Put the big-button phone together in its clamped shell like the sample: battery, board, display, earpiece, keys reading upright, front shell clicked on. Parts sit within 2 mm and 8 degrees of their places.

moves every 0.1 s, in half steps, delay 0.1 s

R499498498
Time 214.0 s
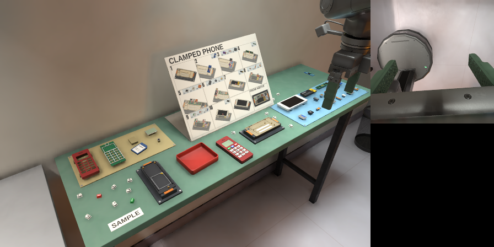C536 R594590393500600500576500565110e585486313

B504499499
B513495495
B526490490
B538484485
B548480482
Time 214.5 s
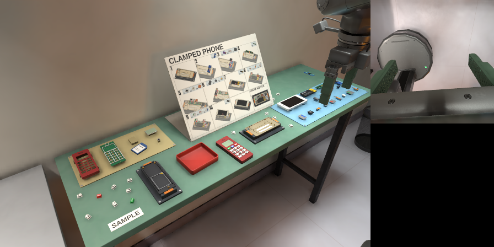C536 R594589400500600500577500564110e584486318

R499502503 B554478479
B557477477
B557476477
B555477479
B549480481
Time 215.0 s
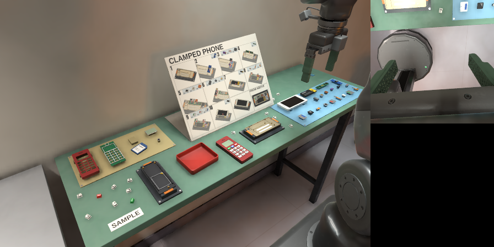C536 R595590431500600500582500557110e579486348

B541484484
B530488488
B518493493
hold
hold
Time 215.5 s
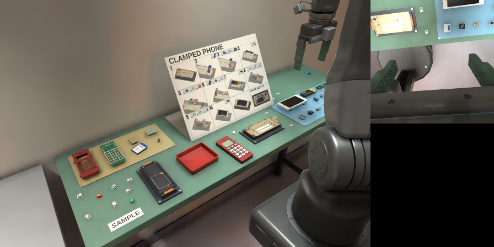C536 R597590448500600500585500553110e576485369

hold
hold
hold
hold
hold
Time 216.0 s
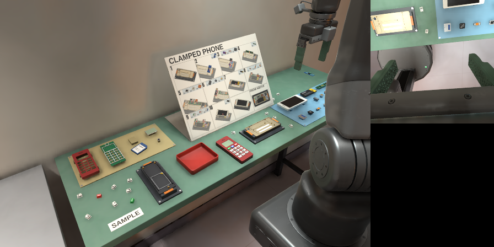C536 R597590448500600500584500554110e576486370

R482502489500500500460
R459504477500498500460
R429508460500490500460
R406510446500482500467
R391514437500470500500
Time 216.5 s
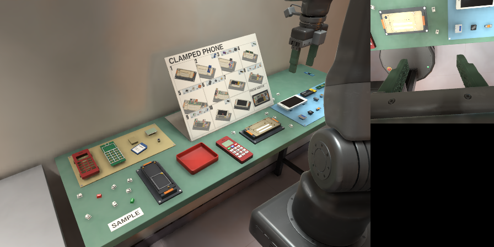C536 R586591442500600500582500558070e574484366

R385516434500458500500
R382516433501450502500
R383514434501444502500
R383514434500442500500
R383516434498442501500
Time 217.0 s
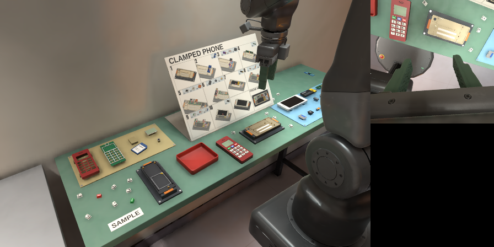C536 R555595426501600500551499586062e569482353

R383516434499444503500
R384516436499444503500
R383516434499442503500
R381516435498442501500
R381516435498444501500
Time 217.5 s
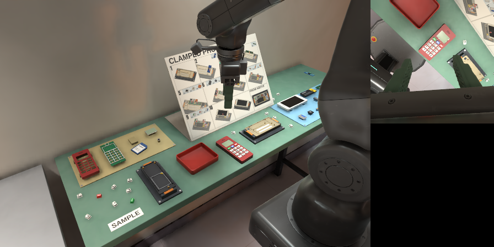C536 R523600409501600500501500600062e563482349

R381516435499444503500
R383516434499446503500
R384516436501452502500
R387514439501464502500
R395514442499474503500
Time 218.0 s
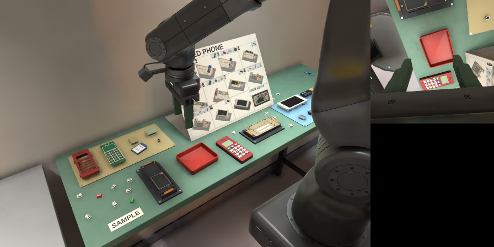C536 R492604392501600501455500589062e549485350

R419510455498486501500
R446506472498494501500
R475502487
R494500496
R500500500
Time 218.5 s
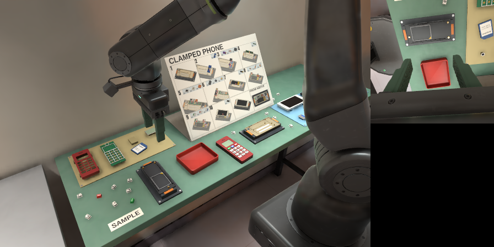C536 R476606384501600500447500585062e537488349

hold
R499500503
R493508514
R483520530500508500500
R467538552500532500500
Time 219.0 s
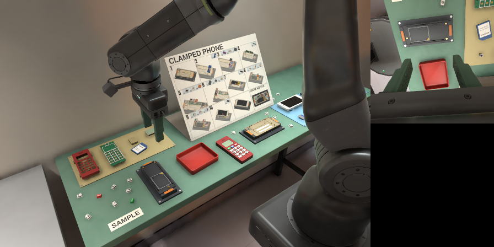C536 R474608386500600500448500585062e536489350

R453550571501556502500
R445558582501580502500
R442560585500596500500
R446564584500602500500
R449568578501598502500
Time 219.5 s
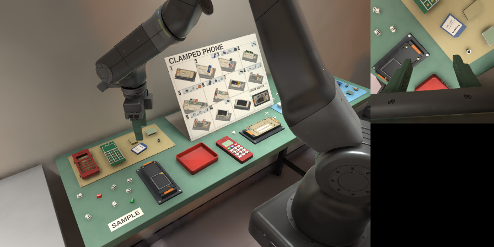C536 R461622406501600499511500599062e518500362

R461570559503582501500
R474570540503564501500
R489560520501540502500
R497546508501518502500
R502524499
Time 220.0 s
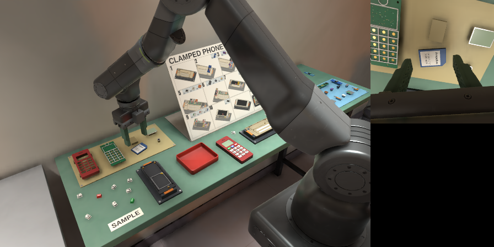C536 R453640419500600500565500576062e504516374

hold
hold
hold
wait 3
R504496498
hold
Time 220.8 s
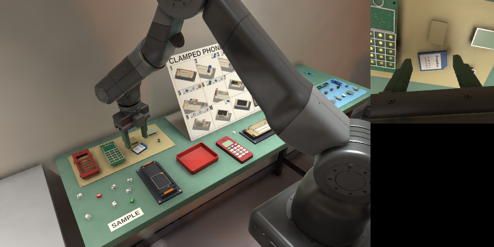C536 R453643418500600500565500576062e502518375

hold
hold
R503508501
R503518501
R503524501
R502522499
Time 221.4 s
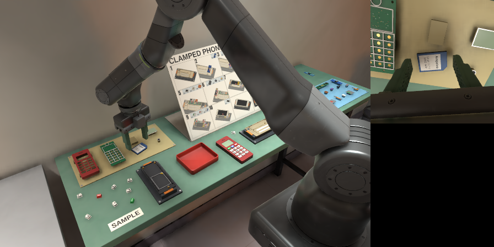C536 R453644418500600500565500576062e501519375

R504516498
R502506499
hold
R502498499500502500483
hold
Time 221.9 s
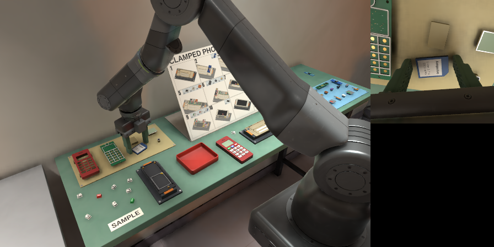C536 R453648418500600500565500576062e500521376

hold
hold
hold
R503498501
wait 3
R502480499
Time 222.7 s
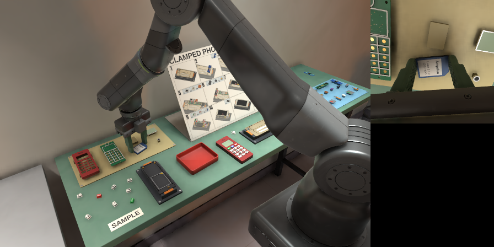C536 R453648418500600500566500575049e500521376

R505460496500496500500
R512450479500486500500
R522454462499474498500
R536466438500446496500
R545480420500420496500
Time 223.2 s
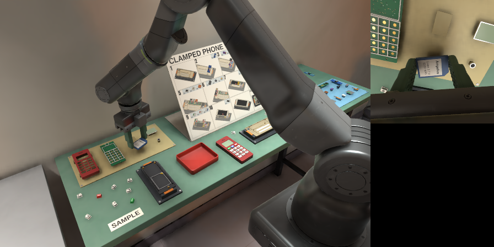C536 R455639414501600500558499582049e504514372

R550490407502404495500
R555496403504400494500
R556498400504398494500
R553500404505404496500
R546508418503432497500
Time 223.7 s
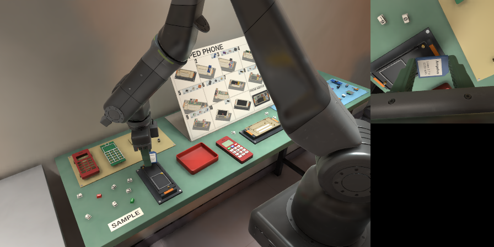C536 R468637390504600505476496597049e511504356

R538516433501464497500
R522522462500486500500
R509522485
R504514498
hold
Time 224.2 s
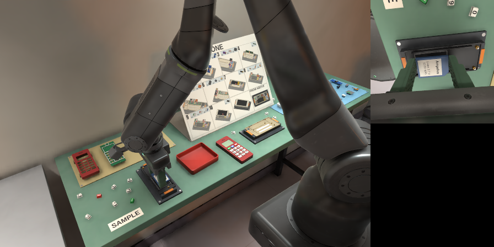C536 R475641375503600508445495583049e511502348

hold
hold
R503502501
R503506501
R501504497
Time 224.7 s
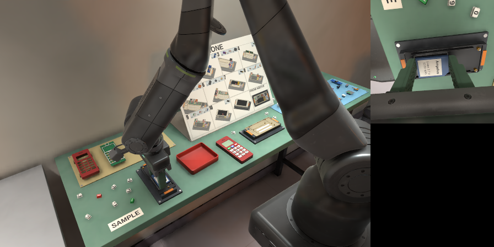C536 R475642375503600508445495583049e511502348

R500500496498500501500
R500500496491500504500
R502502499485500505510
R502500499486500504506
R502500499495500502500
